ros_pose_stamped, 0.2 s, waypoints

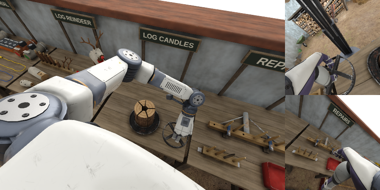R 356 -352 1130, 0 0 -100, 100 0 0, 96, tips 15 -12 123, 21 106 124, 4 106 125, -13 107 122, -28 104 102. L 395 27 939, 0 -1 -100, 97 24 0, 24, tips 15 -32 123, 22 -71 125, 7 -71 125, -10 -41 57, -22 -42 51. Base. Head 35 55. Camera 109 42 1601, 47 33 -82, 57 -82 0
right_pose: {position: {x: 0.3558, y: -0.3525, z: 1.1297}, orientation: {x: -0.707, y: -0.707, z: 0.000, w: 0.001}}
right_gripper: {position: 0.0960}
right_thumb: {thumb_x: 0.0149, thumb_y: -0.0120, thumb_z: 0.1231}
right_index: {index_x: 0.0211, index_y: 0.1056, index_z: 0.1242}
right_middle: {middle_x: 0.0039, middle_y: 0.1063, middle_z: 0.1253}
right_ring: {ring_x: -0.0125, ring_y: 0.1067, ring_z: 0.1216}
right_little: {little_x: -0.0281, little_y: 0.1044, little_z: 0.1022}
left_pose: {position: {x: 0.3948, y: 0.0269, z: 0.9394}, orientation: {x: 0.615, y: 0.788, z: -0.001, w: 0.004}}
left_gripper: {position: 0.0237}
left_thumb: {thumb_x: 0.0153, thumb_y: -0.0323, thumb_z: 0.1233}
left_index: {index_x: 0.0224, index_y: -0.0713, index_z: 0.1248}
left_middle: {middle_x: 0.0066, middle_y: -0.0707, middle_z: 0.1246}
left_ring: {ring_x: -0.0102, ring_y: -0.0413, ring_z: 0.0566}
left_little: {little_x: -0.0218, little_y: -0.0417, little_z: 0.0512}
base: {forward: 0.0000, left: 0.0000, turn_left: 0.000}
head: {pan: 0.610, tilt: 0.958}

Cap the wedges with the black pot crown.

right_pose: {position: {x: 0.3557, y: -0.3527, z: 1.1299}, orientation: {x: -0.707, y: -0.707, z: 0.000, w: 0.000}}
left_pose: {position: {x: 0.3972, y: 0.0569, z: 0.9977}, orientation: {x: 0.695, y: 0.719, z: 0.000, w: 0.000}}
left_gripper: {position: 0.0087}
left_thumb: {thumb_x: 0.0181, thumb_y: -0.0580, thumb_z: 0.1125}
left_index: {index_x: 0.0221, index_y: -0.0594, index_z: 0.1219}
left_middle: {middle_x: 0.0056, middle_y: -0.0570, middle_z: 0.1196}
left_ring: {ring_x: -0.0101, ring_y: -0.0433, ring_z: 0.0557}
left_little: {little_x: -0.0213, little_y: -0.0410, little_z: 0.0514}
